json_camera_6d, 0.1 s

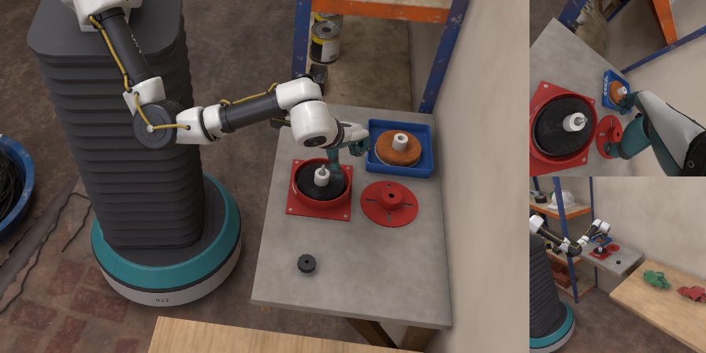R 185 -32 1211, 27 71 65, 54 -67 50, 62, tips 15 8 124, 24 85 125, 6 85 125, -10 41 65, -21 40 59. Base. Camera 1884, 1 -64 -77
{"arm": {"position": [0.185, -0.032, 1.211], "rotation": [-0.795, -0.221, 0.565, 0.544, -0.671, 0.503], "gripper": 0.062, "thumb": [0.015, 0.008, 0.124], "index": [0.024, 0.085, 0.125], "middle": [0.006, 0.085, 0.125], "ring": [-0.010, 0.041, 0.065], "little": [-0.021, 0.040, 0.059]}, "base": [0.000, 0.000, 0.000]}

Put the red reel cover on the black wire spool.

{"arm": {"position": [0.234, -0.013, 1.216], "rotation": [-0.729, -0.265, 0.632, 0.628, -0.626, 0.463], "gripper": 0.062, "thumb": [0.015, 0.008, 0.124], "index": [0.025, 0.086, 0.125], "middle": [0.006, 0.086, 0.125], "ring": [-0.010, 0.041, 0.065], "little": [-0.021, 0.040, 0.059]}, "base": [0.000, 0.000, 0.000]}
